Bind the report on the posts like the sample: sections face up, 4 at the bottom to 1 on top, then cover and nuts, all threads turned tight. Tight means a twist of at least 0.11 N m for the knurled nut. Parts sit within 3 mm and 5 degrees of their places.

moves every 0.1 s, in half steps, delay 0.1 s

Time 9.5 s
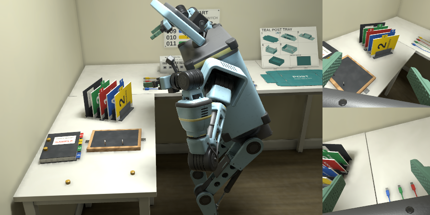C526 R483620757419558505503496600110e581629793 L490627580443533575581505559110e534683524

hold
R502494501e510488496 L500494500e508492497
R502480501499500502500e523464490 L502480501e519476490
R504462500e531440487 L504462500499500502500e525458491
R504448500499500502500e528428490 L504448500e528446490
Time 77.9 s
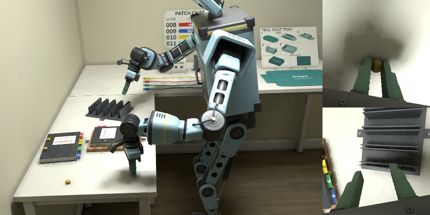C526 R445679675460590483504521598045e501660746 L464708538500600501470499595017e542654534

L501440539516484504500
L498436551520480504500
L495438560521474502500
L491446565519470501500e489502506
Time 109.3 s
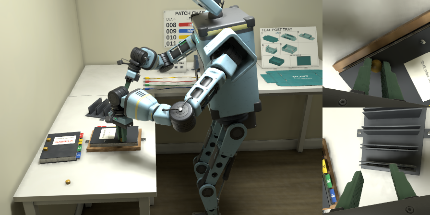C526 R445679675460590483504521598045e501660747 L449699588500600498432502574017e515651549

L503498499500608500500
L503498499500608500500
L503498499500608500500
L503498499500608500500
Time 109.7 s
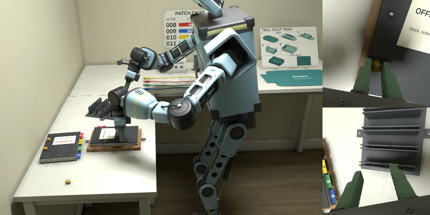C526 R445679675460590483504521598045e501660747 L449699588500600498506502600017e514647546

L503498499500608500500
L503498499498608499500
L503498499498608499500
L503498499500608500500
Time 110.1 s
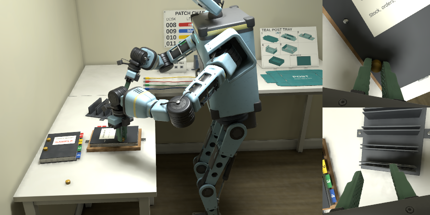C526 R445679675460590483504521598045e501660747 L449699588500600498576502565017e514644545

L501498498500608500500
L501498498498608499500
L501498498498610499500
L500498500501608498500
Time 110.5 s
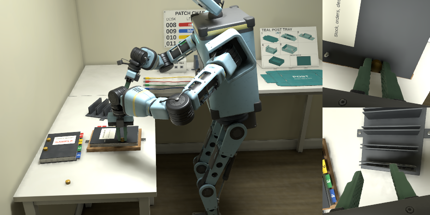C526 R445679675460590483504521598045e501660747 L449699587500600497600500492017e513641544

L502498501501610498500
L502500501500608500500
L500500500500608500500
L500500500500602500500
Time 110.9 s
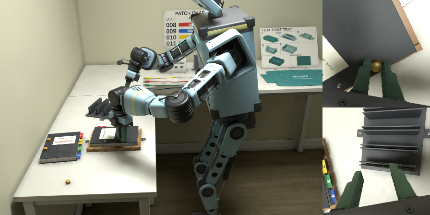C526 R445679675460590483504521598045e501660747 L449699587500600497563498423018e512638543

L500500500500564500500
L500500500500524500500
hold
hold
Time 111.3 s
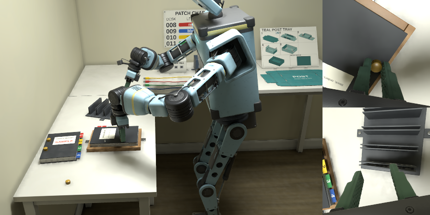C526 R445679675460590483504521598045e501660747 L449699587500600497530498405017e512636543

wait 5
L499502502500530500500
L499502502500554500500
L499500502500542500500
hold
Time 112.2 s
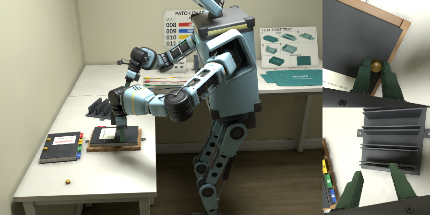C526 R445679675460590483504521598045e501660747 L449699587500600497511497401018e512636543

hold
hold
L499500502500462500510
L499500502500422500500
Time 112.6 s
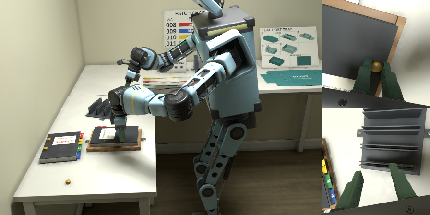C526 R445679675460590483504521598045e501660747 L449699587500600497504497400017e511636543

L500500500500406500500
L501502498500406500500
L501500498500406500500
L500500500500406500500
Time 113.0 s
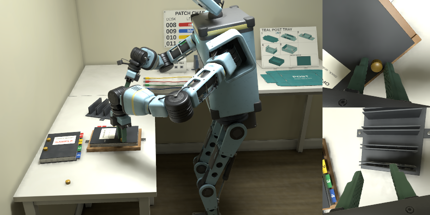C526 R445679675460590483504521598045e501660747 L449699587500600497561498421027e512638544

L500500500500406500500
L500500500500406500500
L500500500500406500500
L500500500499406502500
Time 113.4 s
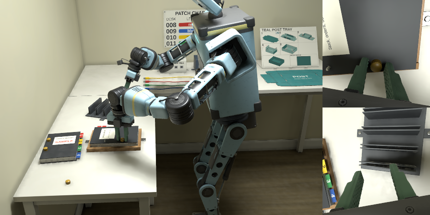C526 R445679675460590483504521598045e501660747 L449699587500600497598499479027e512640544

L500500500499406502500
L500500500500412500473
L500500500500446500500
L500500500500490500500
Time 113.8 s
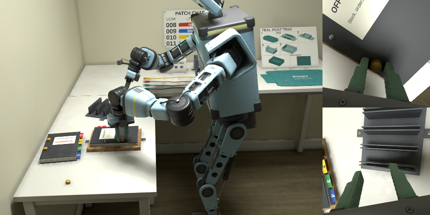C526 R445679675460590483504521598045e501660747 L449699587500600497589501546021e513642545

L500500500500542500500
L500500500500582500500
L500500500500600500500
L500500500500604500500
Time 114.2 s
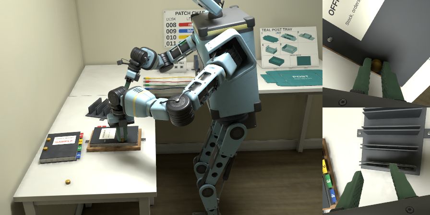C526 R445679675460590483504521598045e501660747 L449699588500600497597501525018e513641544

L500500500500604500500
L500500500500596500500
L500500500500562500500
hold
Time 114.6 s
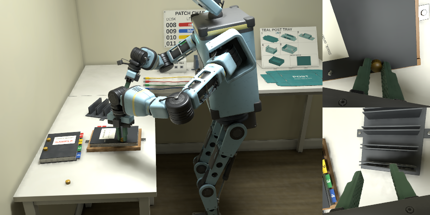C526 R445679675460590483504521598045e501660747 L449699587500600497588499452018e512639544

L500500500501504498500
hold
hold
L500500500500546500500
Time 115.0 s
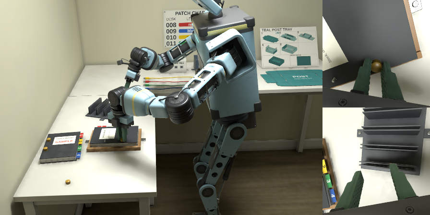C526 R445679675460590483504521598045e501660747 L449699587500600498583499444017e512639544

L500500500500586500500
L500500500500566500500
L500500500500526500516
hold
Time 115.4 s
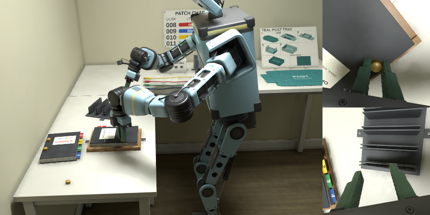C526 R445679675460590483504521598045e501660747 L449699587500600498554498416018e512637543

hold
hold
hold
hold
L500500500500500500466
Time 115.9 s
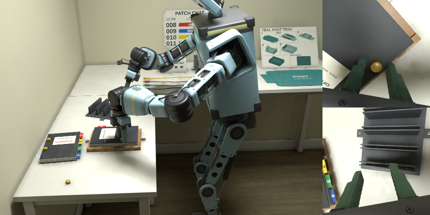C526 R445679675460590483504521598045e501660747 L449699587500600498552498415034e512637543

hold
hold
hold
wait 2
L500500500500528500500
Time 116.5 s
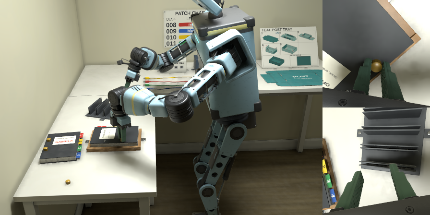C526 R445679675460590483504521598045e501660747 L449699587500600498552498415017e512637543

L500500500500552500500
L500500500500540500500
L500500500500516500500
hold
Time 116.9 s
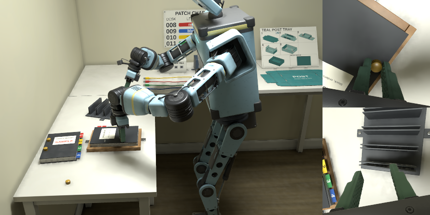C526 R445679675460590483504521598045e501660747 L449699587500600498531498405018e512637543

hold
L500500500500548500500
L500500500500586500500
L500500500500564500500
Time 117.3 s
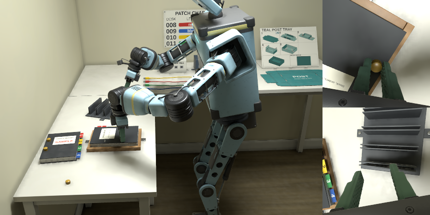C526 R445679675460590483504521598045e501660747 L449699587500600497516497401018e511636543

L499500502500524500516
hold
hold
hold
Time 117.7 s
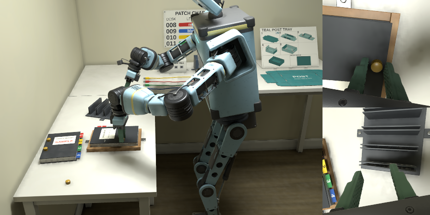C526 R445679675460590483504521598045e501660747 L449699588500600497488497401033e511635543

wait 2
L500492500
L502482501499500502507
L504470500500500506500
L509464499500500511510
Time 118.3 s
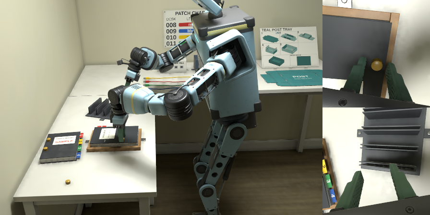C526 R445679675460590483504521598045e501660747 L449697588499600497488497401036e511635543

L518462499498500516500
L525464497496500524500
L534470497496502531500
L538476496497502533500
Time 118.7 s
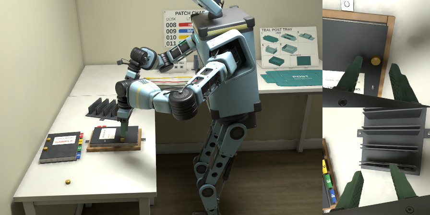C526 R445679675460590483504521598045e501660747 L453689587487599496488494401046e517631537

L534480497498500532500
L528482496498500527500
L519488497499500519500
L512492498500500511500
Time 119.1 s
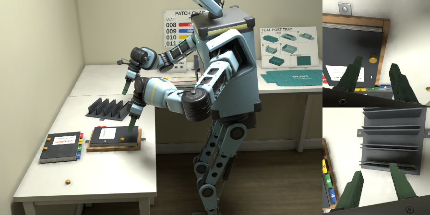C526 R445679675460590483504521598045e501660747 L460685587464593494489490401046e527629529

L505496498500500504500
L501498498499500502500
L500500500
hold
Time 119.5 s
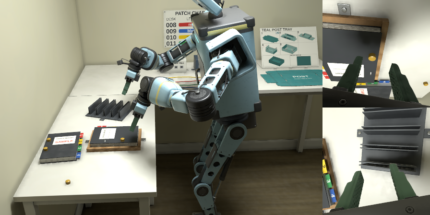C526 R445679675460590483504521598045e501660747 L461683586459591494490489401046e530628528

hold
B501504499
B503512496
B504520493
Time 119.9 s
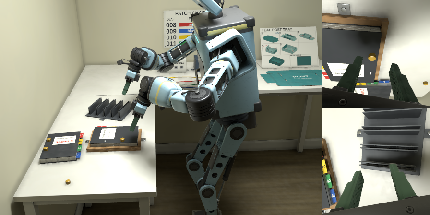C526 R445679675460590482504521598045e501660746 L461683586459591494490488401046e530628527

B506526492
B507530491
B507531490
B506528491
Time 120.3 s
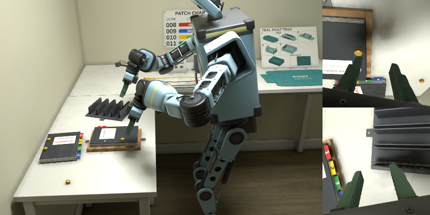C526 R442679666459590484507521598045e500660737 L456684577459591495487489402046e524628518

B505523493
B503516495
B502508497
B501505492
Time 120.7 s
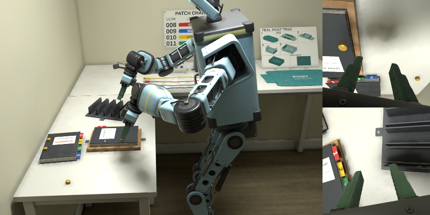C526 R441679659459590485509521597045e500660728 L453684569459591496485489402046e519628508

B502509478
B504516460
B506523447
B507527440
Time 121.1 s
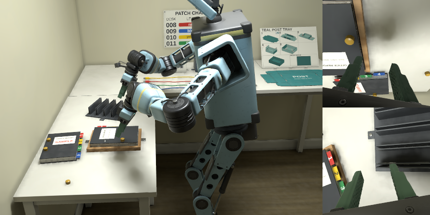C526 R441679665458590488517521596045e504660728 L446683575458591499477488403046e510628507

B507526441
B506522450
B504515465
B501507484
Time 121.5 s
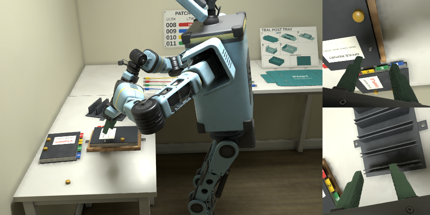C526 R443679674456590495532521592045e516660727 L433684584459591506462489408046e484628508

hold
hold
hold
hold
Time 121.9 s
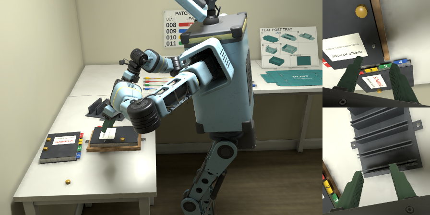C526 R444679675456590496533521592045e518660726 L432683585459591506460488409046e480628508

hold
hold
hold
L495502491501496498500
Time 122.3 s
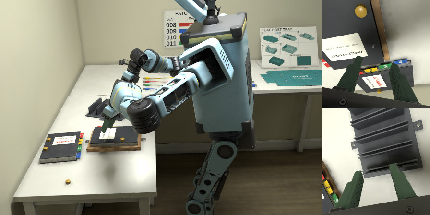C526 R443679675456590496533521592045e518660726 L432684585459591506460489409046e480628508

L488504478502492496500
L479506461501488492500
L470510447502484490500
L460512434503478486500
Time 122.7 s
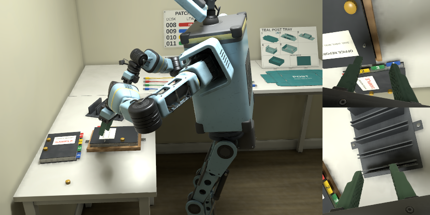C526 R443679675456590496533521592045e518660726 L429685579462593505466491406046e481627507

L455516421504474484500
L452518416504472484500
L452522416504470484500
L452522416503470482500
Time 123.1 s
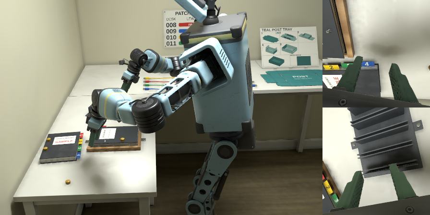C526 R443679675456590496533521592045e518660726 L419688562473596501484497401046e484625504

L452522416503472482500
L452520416502472484500
L452520416502470484500
L452520416502470484500
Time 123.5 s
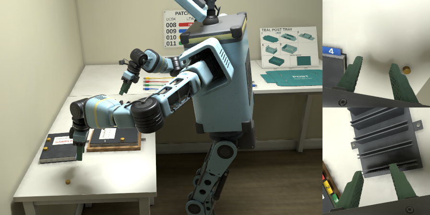C526 R443679675456590496533521592045e518660726 L410693544486599499506500400046e483626505

L455522421502472484500
L461526432503476488500
L468530446502482490500
L478530463500488494500
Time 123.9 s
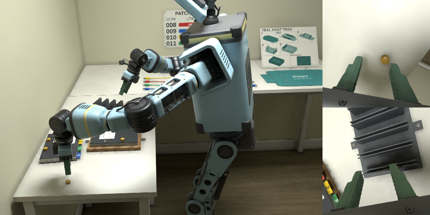C526 R443679675456590496534521592045e518660726 L401698528497600500525501403046e478629511

L488530478499492497500
L496524490498496499500
L500518496
hold
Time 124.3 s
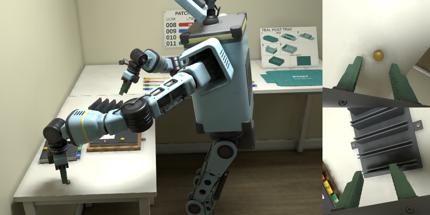C526 R443679675456590496533521592045e518660726 L399704524500600500530500405046e474632516

L500504500
hold
hold
L502504501500500500493
L504508502500500500488
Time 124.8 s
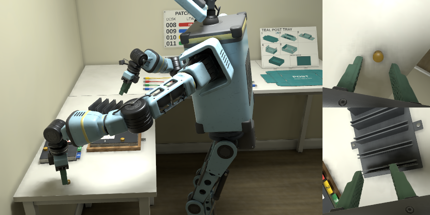C526 R443679675456590496533521592045e518660726 L399704524500600500530500405046e474632517

L508514501
L510518502
L510516502
L506512500
